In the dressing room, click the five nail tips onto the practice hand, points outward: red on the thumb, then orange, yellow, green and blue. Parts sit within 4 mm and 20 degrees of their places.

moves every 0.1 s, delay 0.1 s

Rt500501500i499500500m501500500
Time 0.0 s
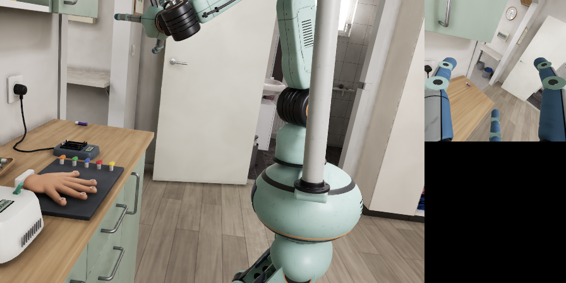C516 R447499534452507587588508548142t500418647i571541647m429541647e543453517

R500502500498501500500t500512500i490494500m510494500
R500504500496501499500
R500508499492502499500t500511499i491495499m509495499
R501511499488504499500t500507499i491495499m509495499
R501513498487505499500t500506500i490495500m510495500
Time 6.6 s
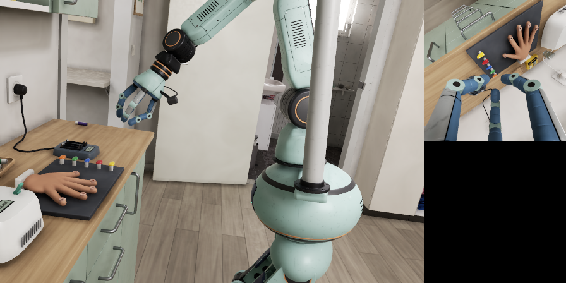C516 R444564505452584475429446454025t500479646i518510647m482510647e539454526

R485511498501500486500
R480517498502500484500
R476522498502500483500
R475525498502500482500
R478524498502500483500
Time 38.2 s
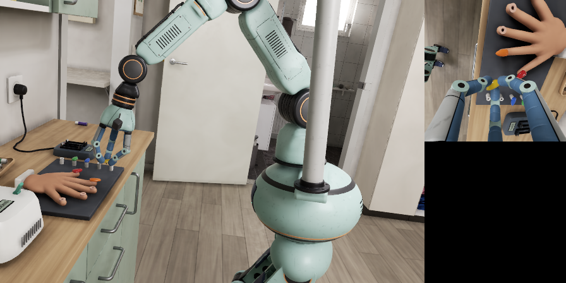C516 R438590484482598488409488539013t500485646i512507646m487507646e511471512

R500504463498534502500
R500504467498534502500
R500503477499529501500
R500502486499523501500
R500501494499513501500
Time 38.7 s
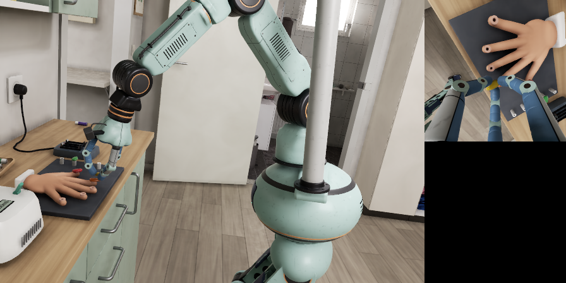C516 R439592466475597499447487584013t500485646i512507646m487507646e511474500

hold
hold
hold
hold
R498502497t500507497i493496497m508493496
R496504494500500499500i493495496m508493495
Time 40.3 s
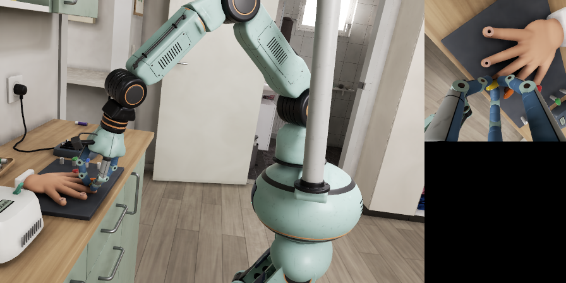C516 R437597462475597501457488589012t500485646i512506646m487507646e508479496

R500503500t500512494i488493493m513490492
R500504500t500518490i481489487m520486486
R500504500i480488487
R501505501t500518490i481489488m520485486
R501505501
R501506500
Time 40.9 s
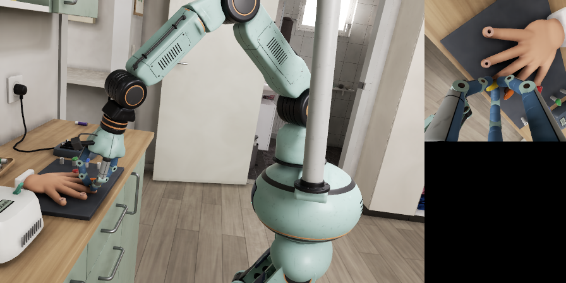C516 R436598462475597501457488589010t500486646i511506645m488507646e507479496

hold
R501506500
R501506501
hold
hold
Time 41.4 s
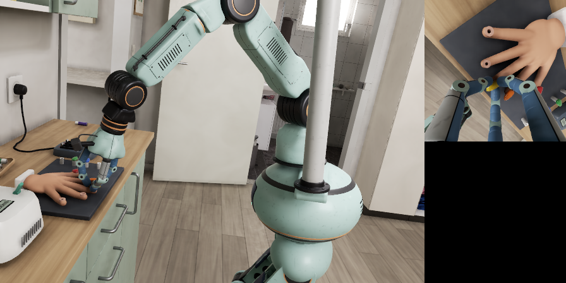C516 R436598462475597501457488589010t500486646i511506645m488507646e507479496

R501507500
hold
R501508500m519483486
hold
R501509501
hold
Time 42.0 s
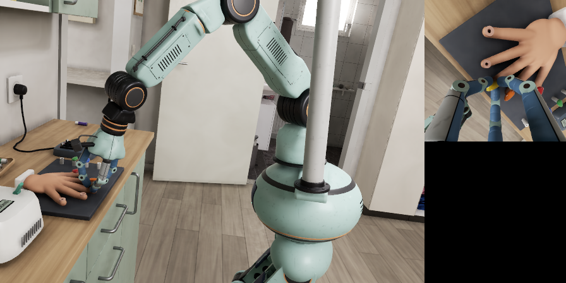C516 R436599462475597501457488589010t500487646i510506645m488507646e507480495

R501507500
Ri483490489
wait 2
R501505501
R501502501
R501501500
R501501500t500514493i487492493m515488490
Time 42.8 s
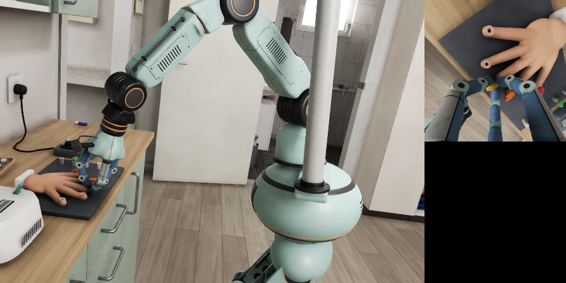C516 R436599462475597501457488589010t500486646i510506645m488507646e507480496

Rt500505498i495497498m505495497
Rt500499500i501500500m499500500
R501501500t500497500i503501500m497501500
Rt500496500i503502500m497502500
hold
Ri502501500
Ri502501500
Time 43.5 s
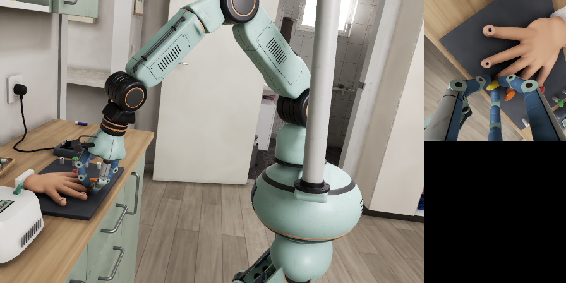C516 R437599462475597501457488589018t500482646i513507645m484509646e507480496

R500500500i502501500
R499495501500498498500
R499489501500496496500t500504500i504503502m504498500
R499487500501494493500
R499488499501489491500t500504500
R500493499504472493500t500504500m504498500
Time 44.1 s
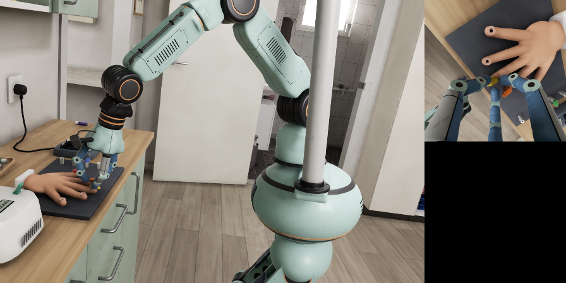C516 R437595462481598501451490587018t500484646i517510646m486508646e507479496

R500497500506454497500t500504500m504498500
R500500500507447499500t500504500m504498500
R500500500507448499500t500504500m504497500
R500501500504463495500t500504500m504497500
R499502500502481491500t500504500m504497500
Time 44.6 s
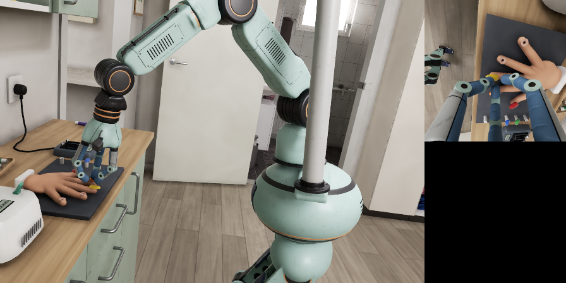C516 R437593462488599500403488520011t500490646i518510646m492505647e505481497

R498504500501490491500t500504500m504497500
R499505500500494493500t500501499i498499499m503498498
R500507500500497496500t500503498i495497499m505497497
R500508500t500504499i497498500m503498499
R500508500t500504500i497498501
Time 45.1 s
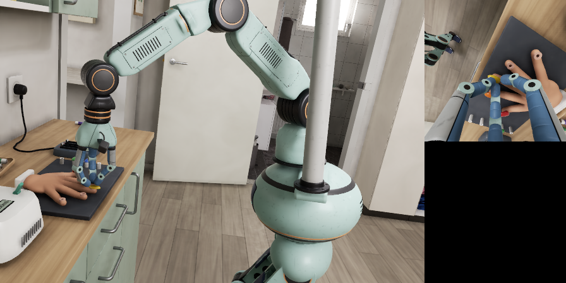C516 R437595462500600500400500505006t500492646i516509646m494504647e501486496

R500509500i498499501
R500512500i497498501
R499514500500500499500i496497500
Ri495497500
Ri495497500
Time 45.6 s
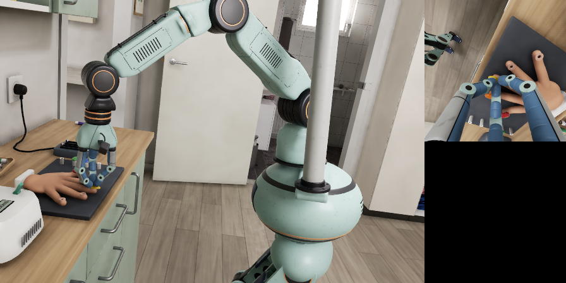C516 R437596462500600500400500505001t500494647i511506647m495505647e501486496

Ri495497500
Ri494497500
Rt500504498i494497496m505495497
R499508500t500507497i491495494m508494495
R500501500500499500500
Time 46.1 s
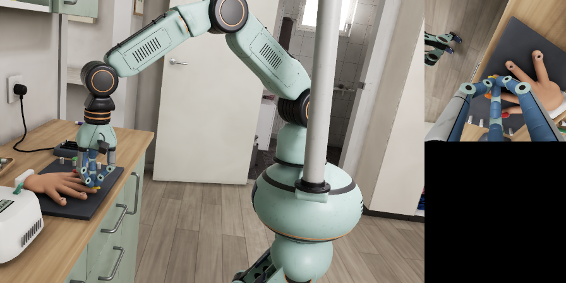C516 R437596462501600500400501505000t500494647i509505648m495505647e501486496

R500493500499497501500
R499486501498493501500t500507496
R496485507497490501500t500502498i496498497m504496497
R492488515496489501500t500492499i504503499m494502499
R484491527496489501500t500486500i509506500m488505500
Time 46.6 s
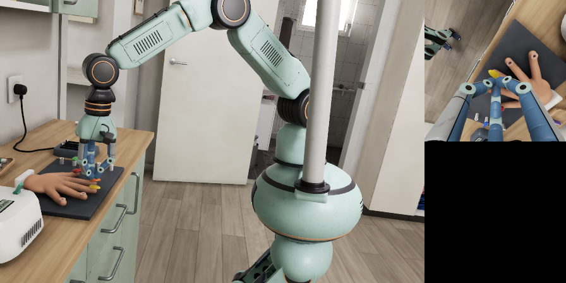C516 R435590464500600496400499491000t500492647i508504646m494505647e503483499

R478491538496488501500t500487500i509506500m488506500
R475491544497488501500
R473491546497488502500
R473492546496488502500
R474492545496488501500
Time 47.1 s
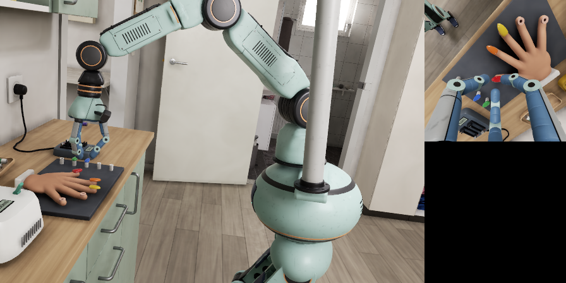C516 R421585486499599488405496469025t500479647i517510646m482510647e497485512

R476494542497488501500
R479495536497488502500
R486497524497490502500
R492498515498492501500
R496500507
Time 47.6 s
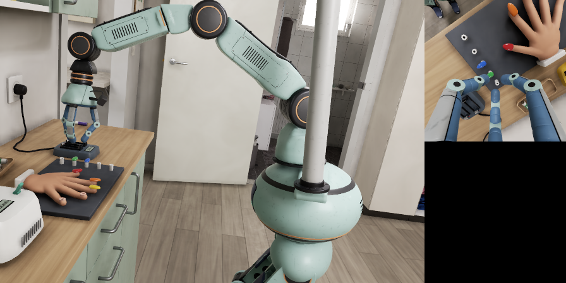C516 R411583502500598482412492453025t500479647i517510646m482511647e492491520

hold
hold
hold
hold
R500506500
R500513500500501500500
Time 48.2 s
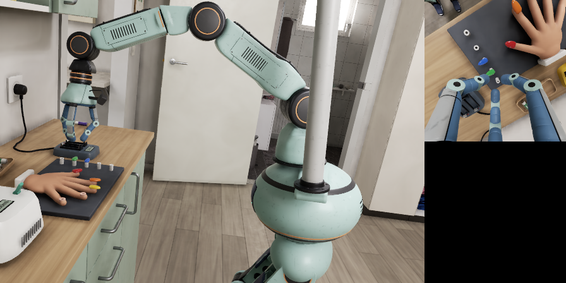C516 R410583503501598482413491451025t500479647i517510646m482511647e492492520

R500520500
R500525499500501500500
R500525499
R499522500500501500500
R499514500
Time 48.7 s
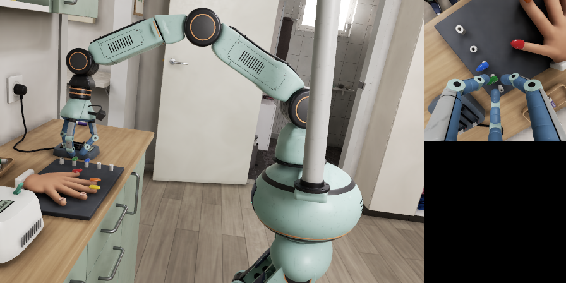C516 R410595502501598482413492452025t500479647i517510646m482511647e489498520

R500509500
R501505500
R500503500
hold
hold
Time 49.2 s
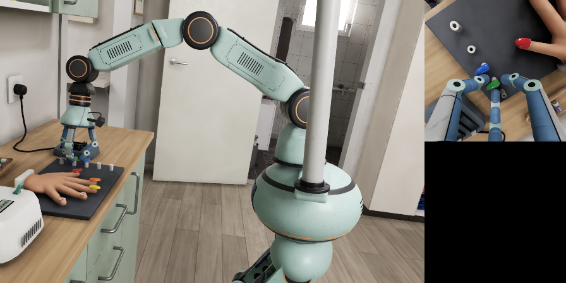C516 R410598502501598482412492452025t500479647i517510646m482511647e488499520

R500500500t500505500i496498500m505497500
hold
Rt500505500i496498500
Rt500505500i496498500m505497500
Rt500505500i496498500m505497500
Rt500500499i496497500m501499499
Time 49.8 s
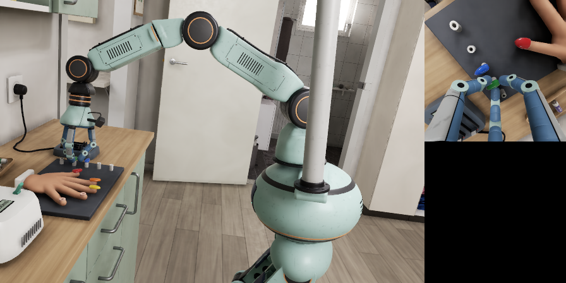C516 R410598503500598482412492452015t500485647i513508646m487508647e488499520

Rt500503498i497498498m504497497
Rt500507497i493496496m509494495
Rt500506497i495497496m507496496
R500499500t500505498i497498498m506496497
R500498500i497498498
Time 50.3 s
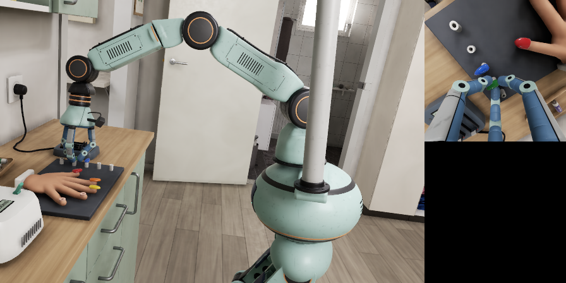C516 R410598502500598482412492452012t500486647i512507646m488507647e488499520

R500498500i496498498
hold
Rm505495497
hold
Ri495497498
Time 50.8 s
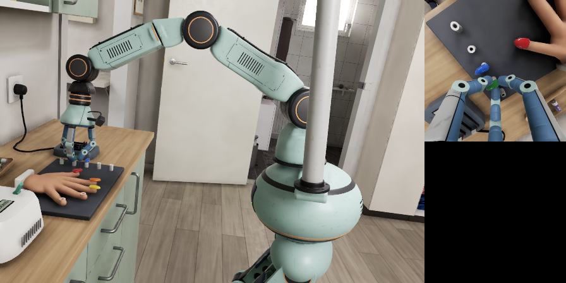C516 R410598502500598482412492452012t500486646i512507646m488508647e488499520

R500498500m506495497
R500495500500502500500t500505498
R500491500499510501500
R501489499499520501500i495497497m506494496
R504489494499528501500
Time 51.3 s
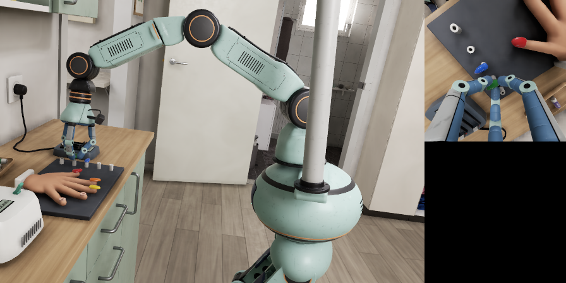C516 R410596502499598482410491458012t500486647i512507646m488507647e489497520

R508490486499533501500t500506497m507494496
R513491475499534501500
R518493465499534501500
R521496458499535501500
R522498456498535501500
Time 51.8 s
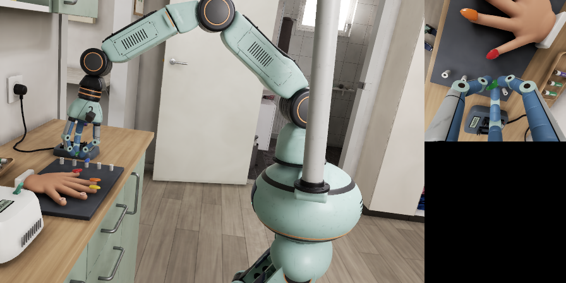C516 R415591493486598484402489516012t500486646i511507646m488507647e497485516

R522499455498535501500
R522500456499535501500
R522502455499536501500
R521504456498535501500
R519504460498536501500
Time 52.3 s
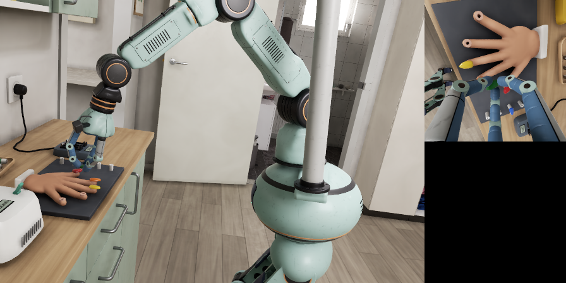C516 R428590470477597495432488572012t500486646i511507646m488507647e506478503

R516504467499535501500
R512503475499530501500
R507502485499522501500
R503501493499513500500
hold
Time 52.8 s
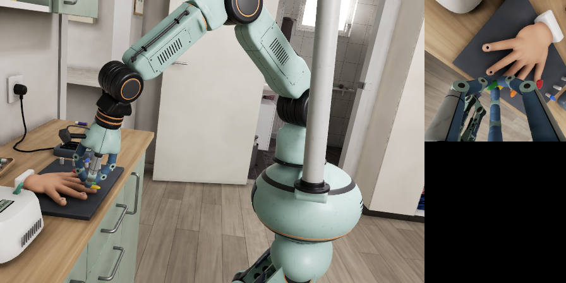C516 R436592454475597507481488597012t500486646i511507646m488507647e509480491

hold
hold
hold
R497502498t500507497i494497497m508493496
R494504496500499499500m508493495
R494507495t500508497i494496497
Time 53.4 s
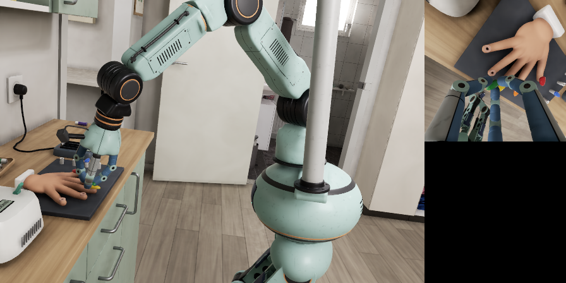C516 R436592454476597507485489598012t500486646i511507646m488507647e508481490

R494508496500499500500
R497507498500499500500
R499505499m508492495
R499504499
R499503500
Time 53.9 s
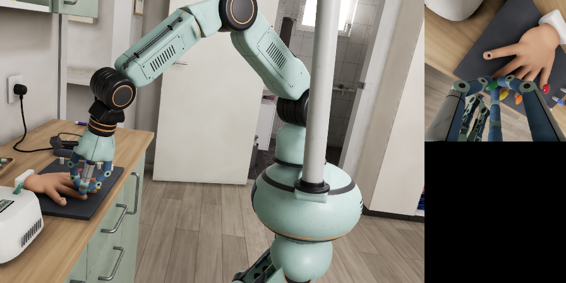C516 R434596452477597507483489598011t500486647i511506646m488507647e506484489

R500503500
R501503500
hold
hold
R500502500t500510495i492495495m510491494
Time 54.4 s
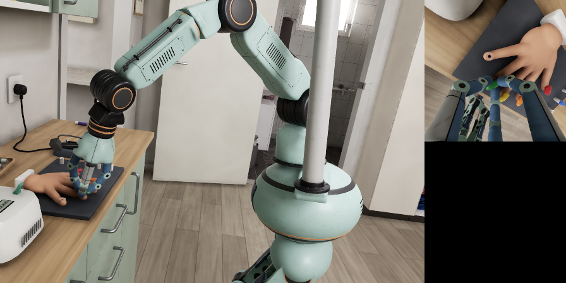C516 R434597452477597507483489598011t500486647i511506646m488507647e505485488

R500503500t500515491i485491490m517487488
R500504500t500519489i481489487m521485485
R500504500
R500505500
Rm521484485
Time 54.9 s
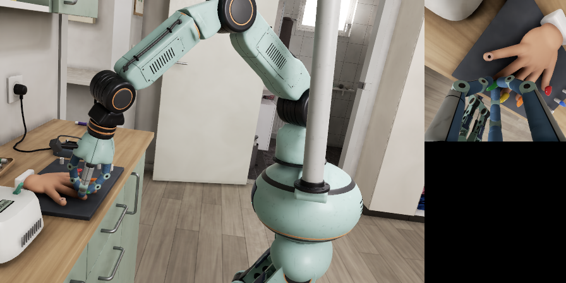C516 R434597452477597507483489598009t500487646i510506645m488507646e505485488

R501506500
R501506500
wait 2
R501506500
R501507500
hold
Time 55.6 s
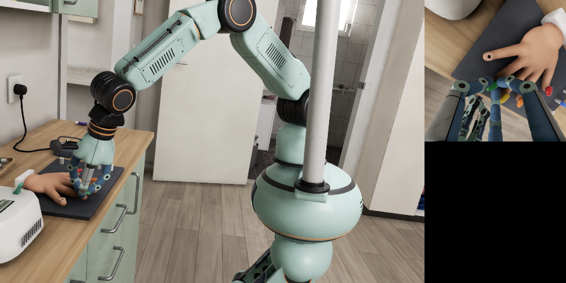C516 R434598452476597507483489598009t500487646i510506645m488507646e505485488

R501508500
Rt499517491i483489489m521483484
R501508500
hold
hold
R501504499
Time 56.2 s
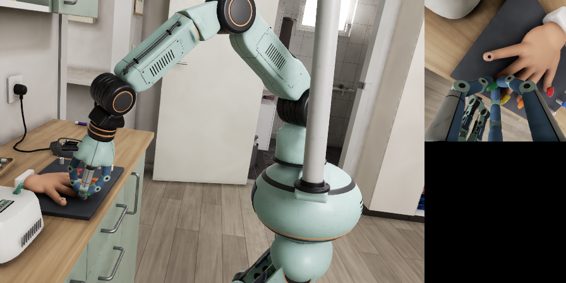C516 R434599452476597507483489598009t500487646i510506645m489507646e505486488

R501502499
R501501500
R501500500t499513493i487492492m516487489
Rt500505498i495497498m505495497
Rt500499500i501501500m499501500
Rt500497500i503502500m497502500
Rt500496500i504502500m496502500
Ri503502500
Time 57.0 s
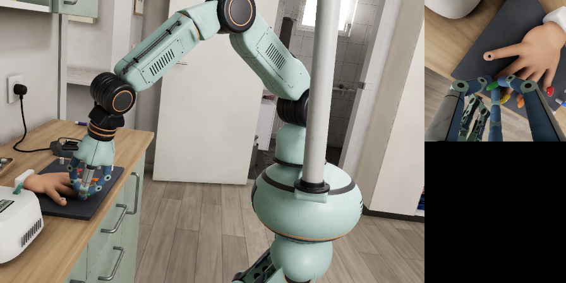C516 R434599452477597507483489598015t500484646i512507645m487509646e505486488

Rt500498500m498501500
hold
Ri502501500
R499495500500498498500
R499490500499496496500t500504500i500500502m504497500
R500487501498494494500
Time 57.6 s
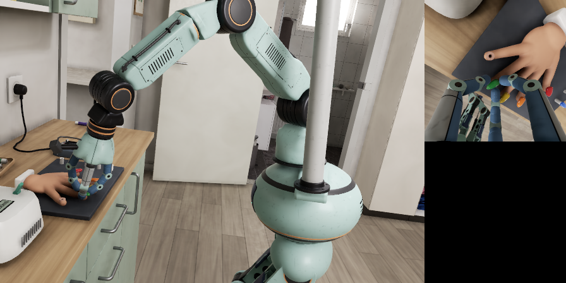C516 R434597452479598506480490597020t500482646i515509645m485509646e505485489

R500488501499488491500t500504500
R499493500502471493500t500504500i496498500m504497500
R499498499505454496500t500504500i496498500m504498500
R500500500507447498500t500504500i496497500m504498500
R501500500507448497500t500504500i496497500m505497500
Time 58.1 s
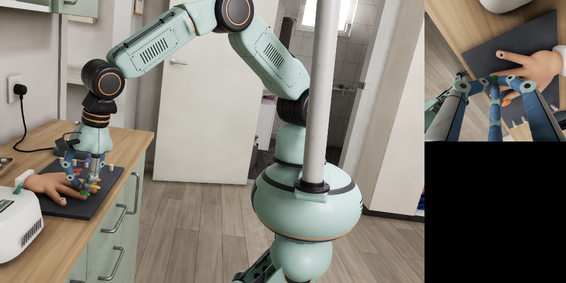C516 R434593452487599503426488567007t500489646i511507647m491506647e504485490

R500501500503463494500t500504500i496497500m504497500
R499502500499480491500t500504500i495498500m505497500
R499504501498489491500t500505500i495498500
R499505501498493493500t500501499i498499499m502499498
R500507500t500505498i494497497m507496496
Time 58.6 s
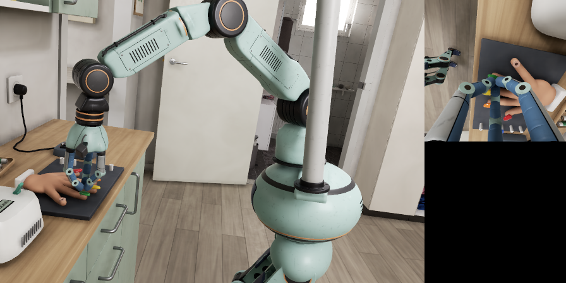C516 R434594452498600500405498532000t500493647i508504648m494504648e501489491

R499508499500499499500i494496496
R500508500
R500509500t500511495i486492492m515491492
R500511500t500517490i479488485m522486484
R500513500t500519488i476486482m525485481
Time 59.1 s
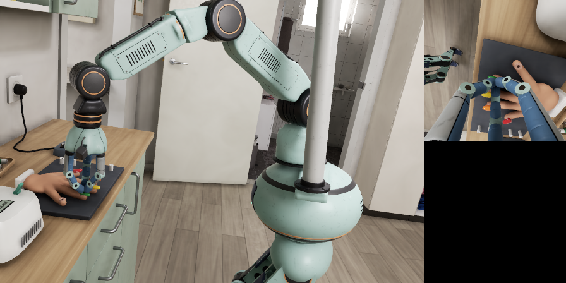C516 R434596452500600500405500530000t500494647i506504647m494504647e500491490

hold
R500513499
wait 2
R500507499t500515492i481489487m521488486
R500501499500499499500t500512493i484491489m518489488
R500493499499496500500t500511494i486492491m515490490
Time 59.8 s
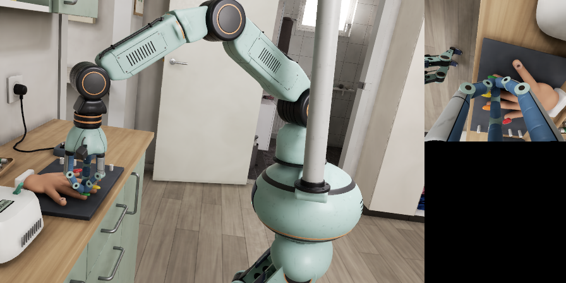C516 R434596452500600500405500530000t500494646i506503646m495504647e500491490

R500487501498492501500t500510495i487493492m514491491
R499486507497488501500t500504497i493496495m508495494
R497489515497486501500t500494499i503502498m496501498
R493492526497485501500t500487500i511506500m489506500
R491492537497485501500t500487500i511507500m488507500
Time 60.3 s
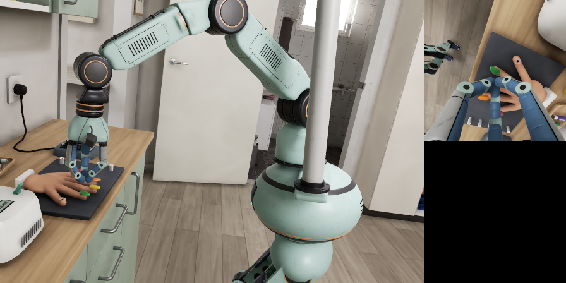C516 R433590456499600496401499511001t500491646i508504646m493504646e501487494

R490492543497485501500
R489492545497485502500
R489493545497485502500
R489492545497485502500
R489493546497485501500
